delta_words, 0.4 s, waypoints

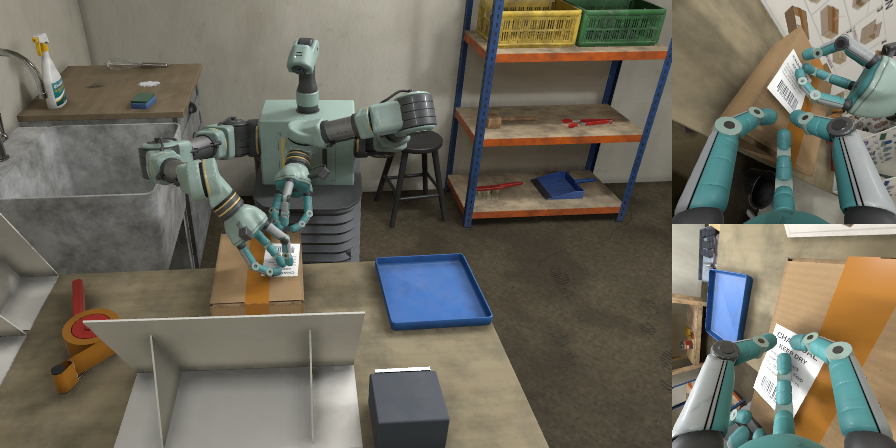R -112 721 1001, 63 76 -16, -74 65 18, 18, tips 0 -18 146, 14 9 146, -14 9 146. L -111 706 1136, -13 55 -82, -9 -83 -55, 19, tips 0 17 146, 16 -9 146, -15 -9 147. Base. Camera 1695, 0 53 85, 100 0 0

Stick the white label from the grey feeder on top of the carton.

R down 6 away 8 tipaway 1 tipleft 1 open 12t500500500i507507504m496508502 L right 70 up 40 away 20 tipaway 1 close 1t500500500i499500500m500500500 B500500500
